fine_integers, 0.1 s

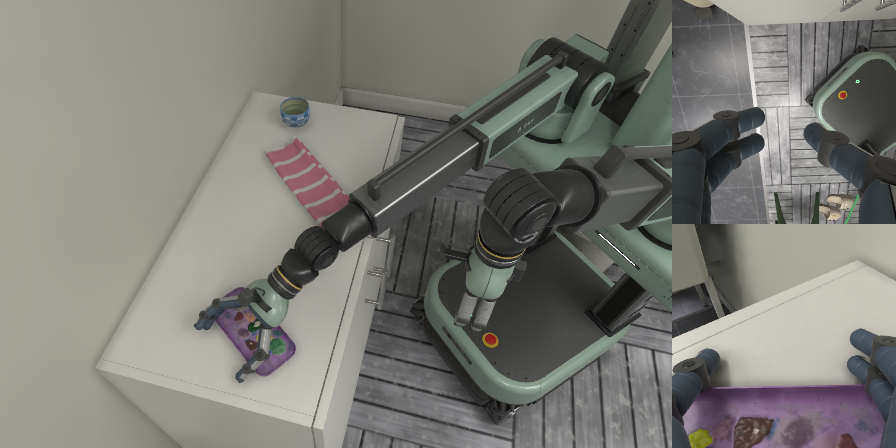R 903 -64 19, 85 10 -51, 17 -98 10, 102, tips 0 -60 146, 12 59 146, -12 59 147. L 549 138 170, 0 0 -100, -77 -64 0, 30, tips 0 24 146, 12 -23 147, -12 -23 146. Camera 900 336 835, -30 -52 -80, -86 51 -1
90333,-6432,1873,-27123,-3115,-15493,10196,0,-6016,14562,1151,5888,14643,-1152,5892,14660,54914,13780,16968,28401,-13336,20,3019,0,2435,14556,1152,-2285,14652,-1151,-2302,14646

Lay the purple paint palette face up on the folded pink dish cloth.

88113,-7083,1881,-27142,-3139,-15480,10251,0,-6061,14506,1152,5922,14638,-1151,5923,14656,54927,13773,16961,28401,-13337,19,3059,0,2483,14510,1151,-2301,14618,-1152,-2314,14640
